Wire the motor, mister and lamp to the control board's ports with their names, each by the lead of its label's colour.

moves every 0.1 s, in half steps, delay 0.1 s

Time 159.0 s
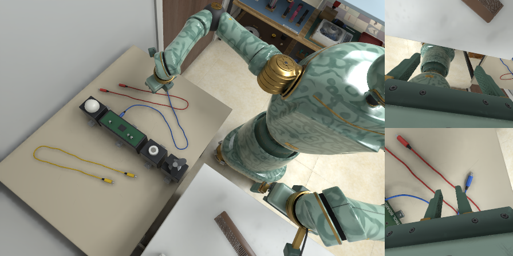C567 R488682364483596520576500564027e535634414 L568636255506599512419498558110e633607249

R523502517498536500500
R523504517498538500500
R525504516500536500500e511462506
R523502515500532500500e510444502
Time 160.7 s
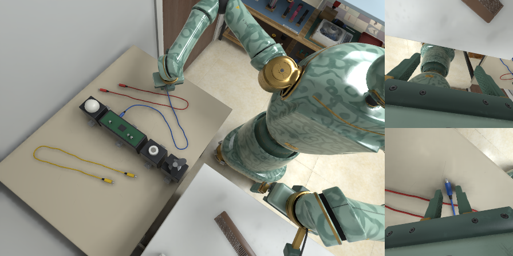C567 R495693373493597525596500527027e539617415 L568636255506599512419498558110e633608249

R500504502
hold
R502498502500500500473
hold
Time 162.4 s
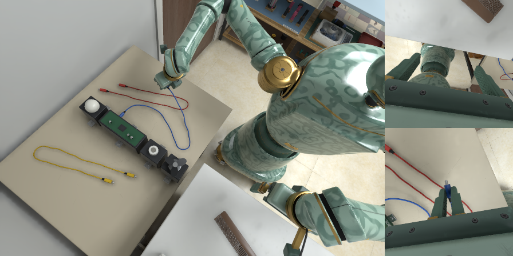C567 R495681366482596519573500568010e541618417 L568636255506599512419498558110e633608249

R506496463500464500500e487514494
R506498461500464500500
R506500459500462500500
R506502459500462500500
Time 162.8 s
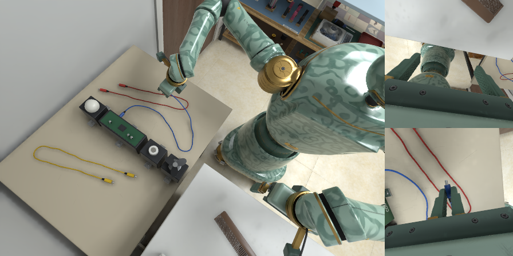C567 R496681357478596514551500586010e538621415 L568636255506599512419498558110e633608249

R506502459498464500500
R506500459498464500500e484518490
R506500461500464500500e482520489
R508500460500464500500
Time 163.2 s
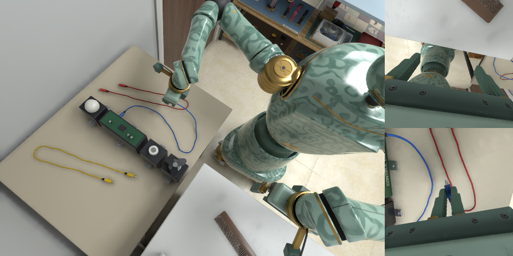C567 R497681348475597507526500597010e535624413 L568636255506599512419498558110e633608249

R508500458500462500500
R506500459500462500500
R506502459500464500500
R508502460500464500500
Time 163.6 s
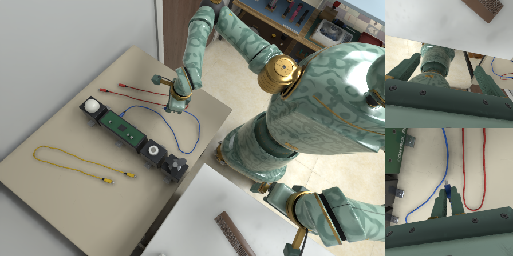C567 R499681339474597500498500600010e531626410 L568636255506599512419498558110e633608249

R508500458500462500500e481518481
R508500458500462500500
R508500460500464500500
R508500460500464500500
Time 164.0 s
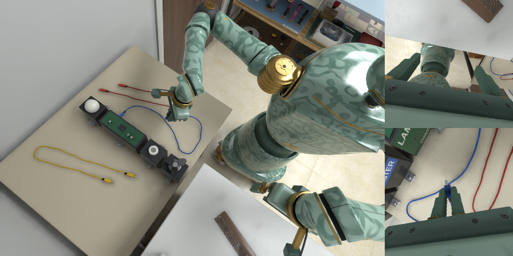C567 R500682330475597492469500595010e527629406 L568636255506599512419498558110e633608249

R508500460500464500500
R510500458500462500500
R508500460500464500500
R506502461500464500500
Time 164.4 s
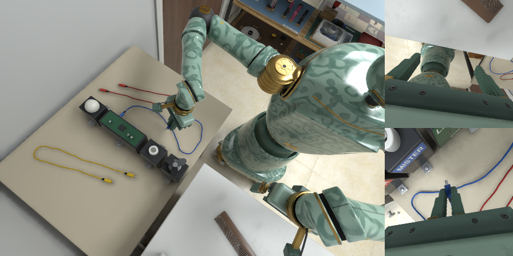C567 R502682320479597485442500581010e523630401 L568636255506599512419498558110e633608249

R504504461500462500500
R498508464500462500500
R493510469500466500500
R492508475498472500500
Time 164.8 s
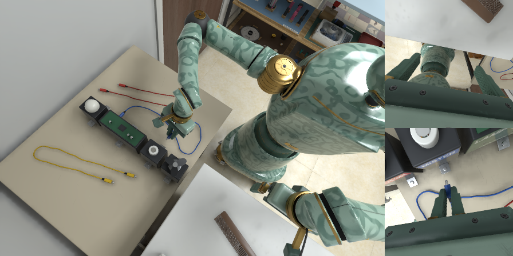C567 R501684313483597481424500565010e519631396 L568636255506599512419498558110e633608249

R493506483498478500500
R496502490500488500500
hold
hold
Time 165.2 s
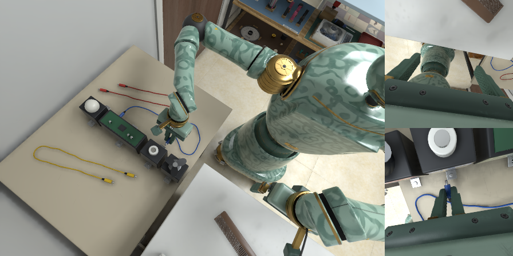C567 R500685311485597479417500556010e518631394 L568636255506599512419498558110e633608249

hold
R492500503
R484502502498500500500
R484502500
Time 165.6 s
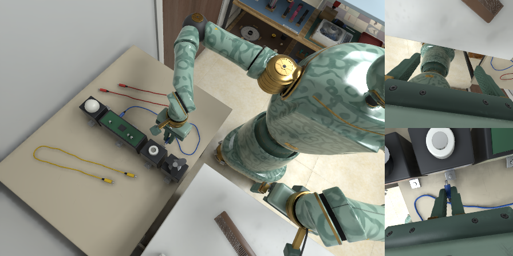C567 R499685311485596478417500557010e518631394 L568636255506599512419498558110e633608249

R486502498498500502500
R491500495
R493500493
R495498491
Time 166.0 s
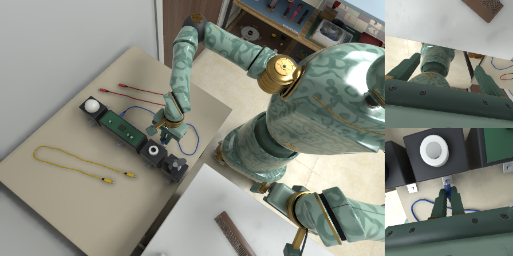C567 R496685310484596477417500557010e517631393 L568636255506599512419498558110e633608249

R494498489
R494498489
R492500487
R490500485
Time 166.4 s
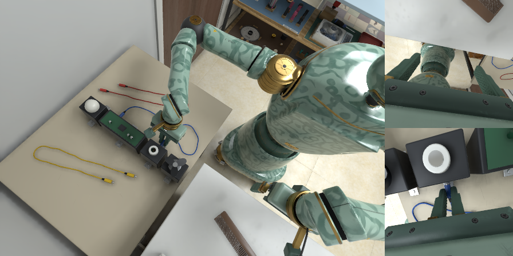C567 R495685308485596478417500556010e516632391 L568636255506599512419498558110e633608249

R487500484
hold
hold
hold
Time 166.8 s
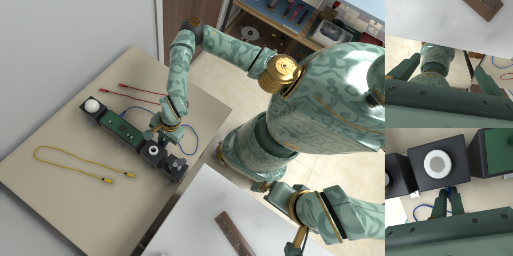C567 R494685307485596478417500556010e515632390 L568636255506599512419498558110e633608249

hold
R492500489
hold
R493500491
R497500496
R500500500
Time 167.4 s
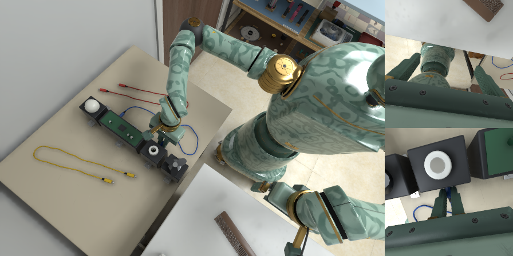C567 R494685307485596478417500556010e516632390 L568636255506599512419498558110e633608249

R503500504
hold
hold
hold
R502500502500500500517
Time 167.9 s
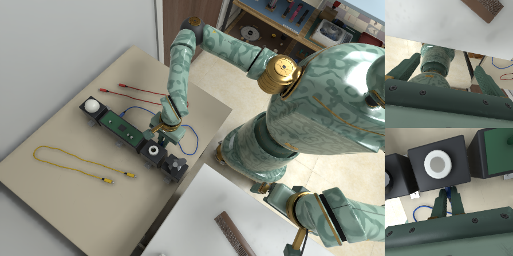C567 R494685307484596477418500557010e516632391 L568636255506599512419498558110e633608249

hold
hold
hold
R503490504
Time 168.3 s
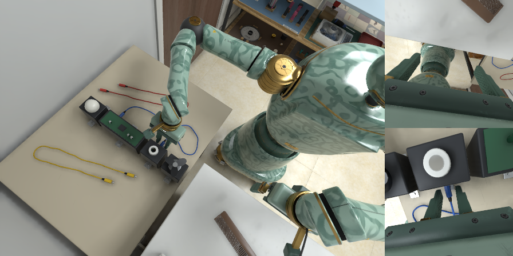C567 R494686308484596477418500557027e516632391 L568636255506599512419498558110e633608249

R508474511
R504460524500506500500
R492452540500514500500e514502526
R474462551500522500500
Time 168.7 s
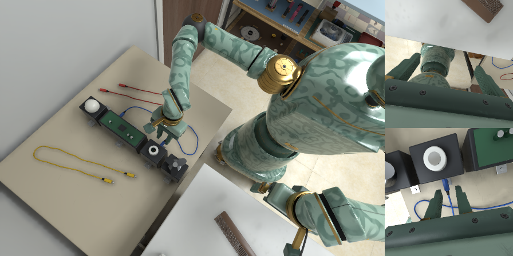C567 R494678313483596478420500561027e518631395 L568636255506599512419498558110e633608249

R450486554500530498500
R436502557502534498500
R432506557502536500500
R434504557500536502500
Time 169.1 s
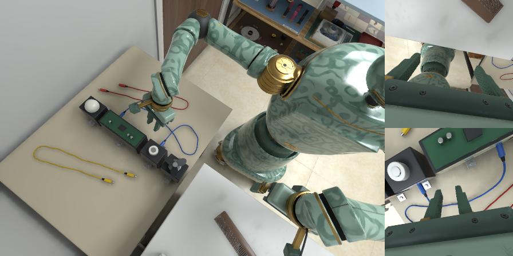C567 R482677324479596483437500578027e522631400 L568636255506599512419498558110e633608249

R434502557500538502500
R434502557500538500500
R436504557500536500500e500502500
R434504557500536500500e497504496
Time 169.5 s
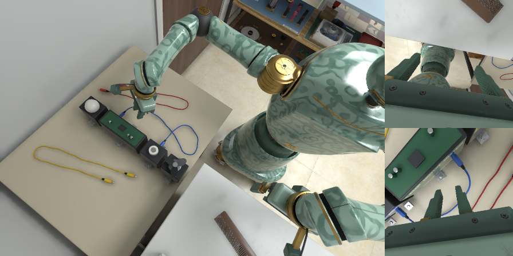C567 R467678337476596489461501592027e522630401 L568636255506599512419498558110e633608249

R434502557500536502500e493504491
R436502557502536502500
R436504557502536500500
R436506555500536500500
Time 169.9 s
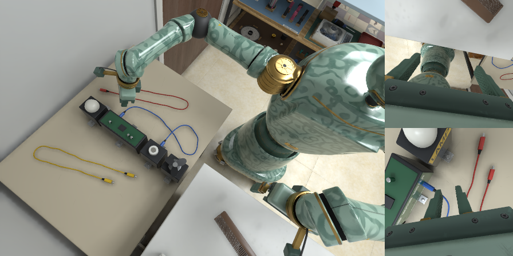C567 R452679349474597497488500599027e520631398 L568636255506599512419498558110e633608249

R436508555500536502500
R438510554500536502500
R443514551500534500500
R454514540500528500500
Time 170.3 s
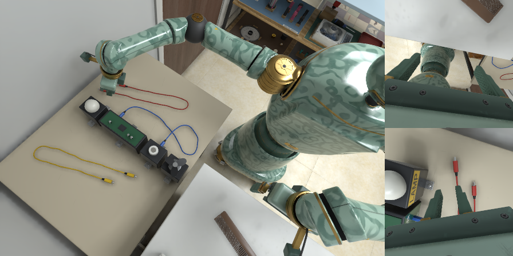C567 R439681361475597503515500599027e517631392 L568636255506599512419498558110e633608249

R468510527500518502500
R482504515502510502500
hold
hold
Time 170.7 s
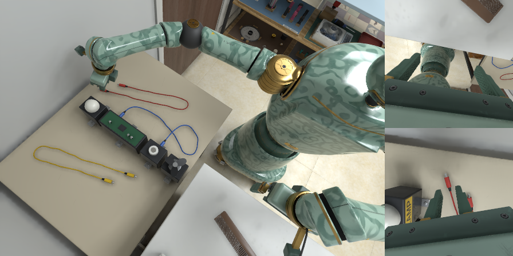C567 R434683364475597507524500597027e514632388 L568636255506599512419498558110e633608249

hold
hold
R496514501500496500500
R494528501500492500500
R492534503500492500500
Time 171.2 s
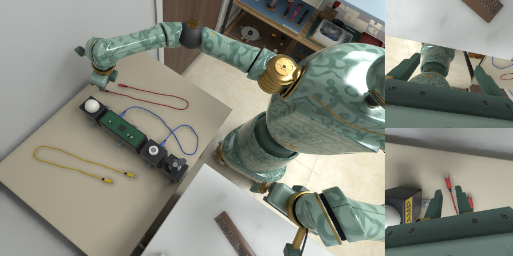C567 R433686364475597506521499598027e514632387 L568636255506599512419498558110e633608249

R492532503498494502500
R494528501
R496522503500498500500
R498512500
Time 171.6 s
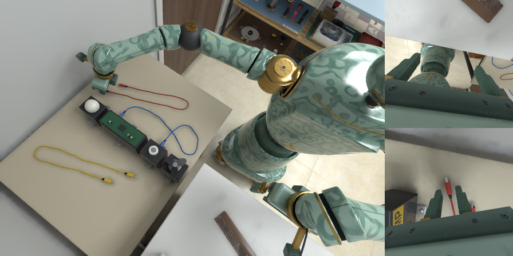C567 R432692365474597505519500598027e514633386 L568636255506599512419498558110e633608249

hold
hold
R500498502500500500473
hold
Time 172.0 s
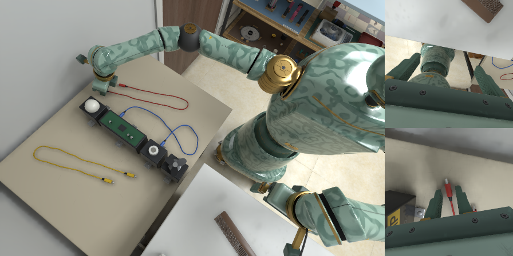C567 R431693365475597505518500598026e513633386 L568636255506599512419498558110e633608249

hold
hold
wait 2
R504482499500496500500
R508464499500490500500
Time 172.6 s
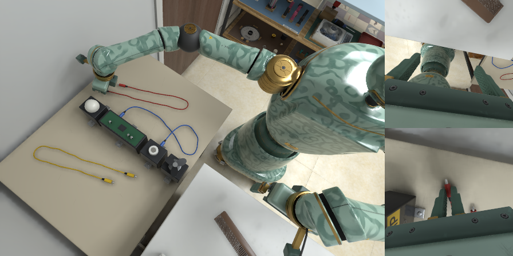C567 R431693365475597505518500598010e514633386 L568636255506599512419498558110e633608249

R516444496500480500500
R524434488500472500500
R532442483500472500500
R533462479500474500500
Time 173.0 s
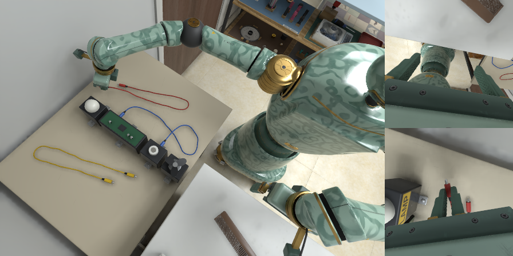C567 R435681363474596501502500600010e517631392 L568636255506599512419498558110e633608249

R529480479500480498500
R524490484500484498500e508506515
R531490479500480500500
R542488469500474500500
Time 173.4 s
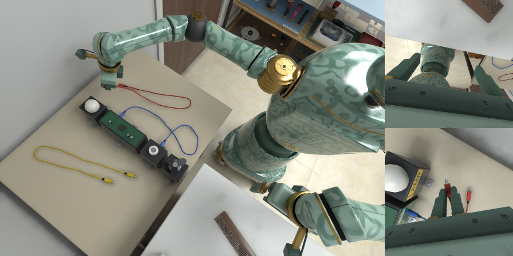C567 R442677358474596496484500599010e519631396 L568636255506599512419498558110e633608249

R555490461500468498500
R558494459500464498500
R560498458500464498500
R560502458500464498500
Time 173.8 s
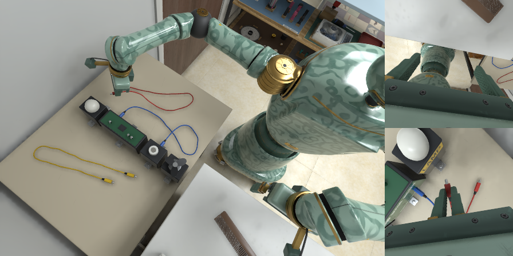C567 R453675350476597491462499593010e523630401 L568636255506599512419498558110e633608249

R560508458500464498500e513506516
R558514459500464500500
R557520461498462500500
R553528461500462498500
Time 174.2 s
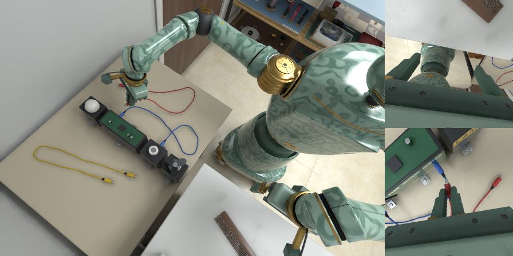C567 R466678341479596485439499579010e525631404 L568636255506599512419498558110e633608249

R536528460500464498500
R520528458500468498500
R505520467500476500500
R497512478500484500500
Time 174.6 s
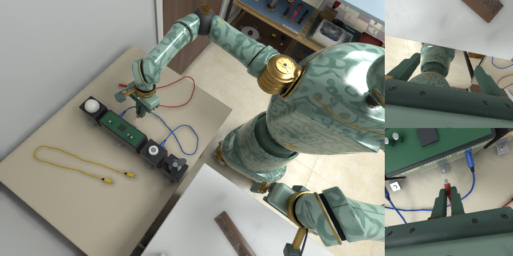C567 R473684333484597480421500561010e523631402 L568636255506599512419498558110e633608249

R495504491500492500500
hold
hold
hold
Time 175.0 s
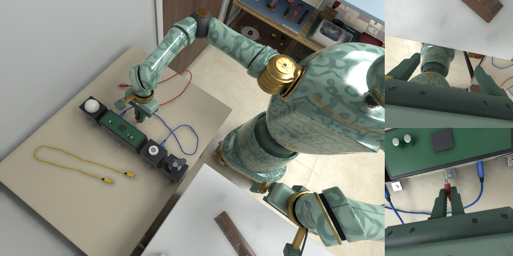C567 R472685331485597479417500557010e522632401 L568636255506599512419498558110e633608249

R494498501498500500500
R486498500
R484498499
R486498498
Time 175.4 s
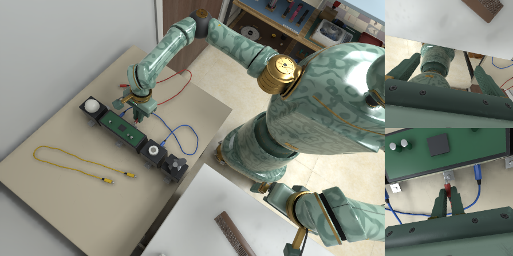C567 R469685331485596478417500556010e522632400 L568636255506599512419498558110e633608249

R491498495
R495498493
R495498491
R492498489
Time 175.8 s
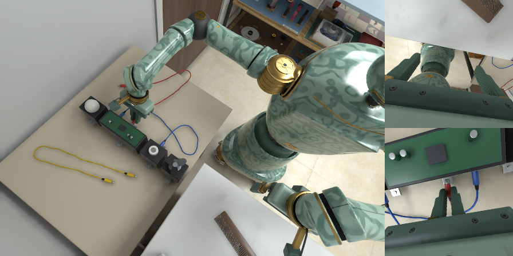C567 R467685329485596478417500556010e520632398 L568636255506599512419498558110e633608249

R492498489
R492500487
R490500485498502502500
R488500486
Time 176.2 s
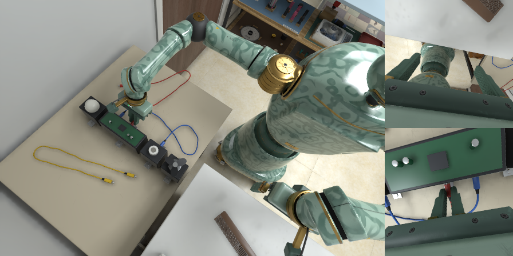C567 R467685328486597479418500557010e519632396 L568636255506599512419498558110e633608249

R490500485
hold
hold
R493500491
R490500489
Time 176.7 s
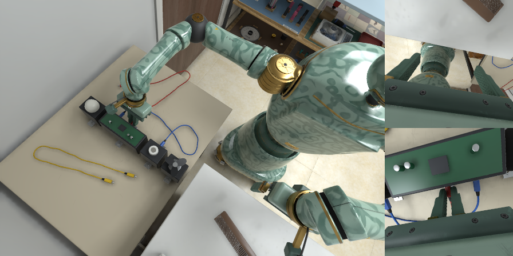C567 R466685327486597479418500557010e518632395 L568636255506599512419498558110e633608249

R493500493
R495500497
R500500500
R502500502
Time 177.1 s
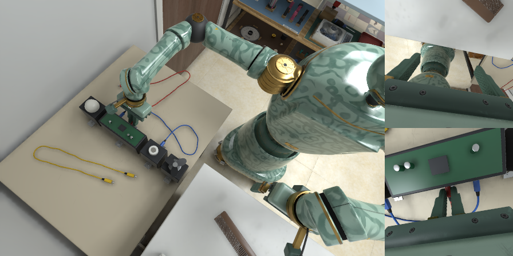C567 R466685327485597479418500557010e519632395 L568636255506599512419498558110e633608249

R502500502
hold
hold
R502500502500500500517
hold
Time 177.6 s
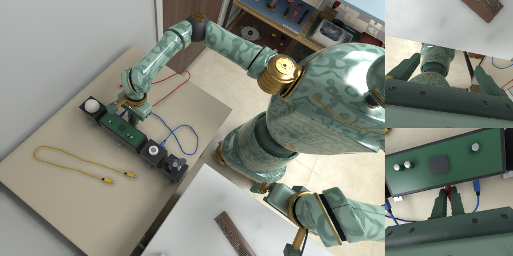C567 R466685327484596478418500557010e519632396 L568636255506599512419498558110e633608249

hold
hold
R503488504
R508472511
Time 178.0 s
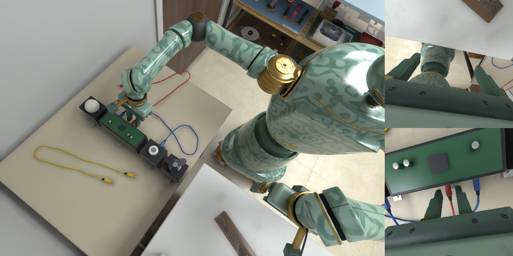C567 R466685327485596478418500557027e519632396 L568636255506599512419498558110e633608249

R508460527500504500500e513504520
R504456550500514500500
R492468566500524500500
R480492578500532500500
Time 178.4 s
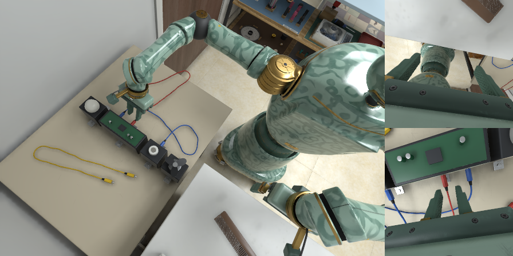C567 R467677335483596479422500563027e524632402 L568636255506599512419498558110e633608249

R474510581500536498500
R473514583500536500500
R473512583502536500500e520504521
R473512583502538500500e517506518
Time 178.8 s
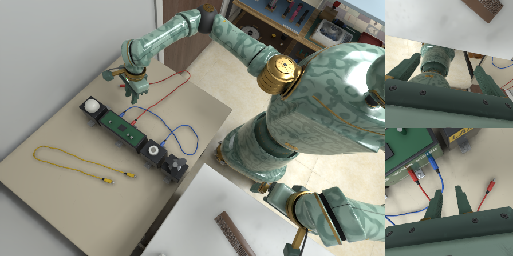C567 R461679353479596484441500581027e529632408 L568636255506599512419498558110e633608249

R472514581500538500500
R474514579500536500500
R480510566500530500500
R485506547500520502500
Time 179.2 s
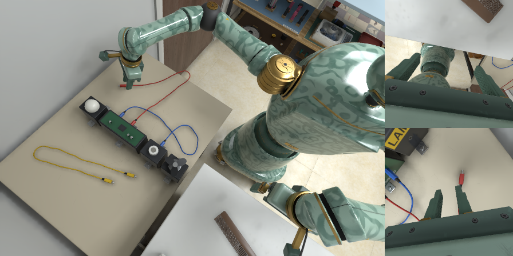C567 R455682370476597491465501594027e531631411 L568636255506599512419498558110e633608249

R492502526502512502500
R497500509
R500500502500500500500
hold
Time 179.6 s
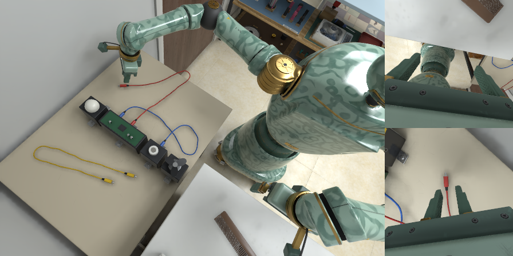C567 R454683374475597493473500596027e532631411 L568636255506599512419498558110e633608249

hold
R499506496500508500500
R497516492500514500500
R495526491500518500500
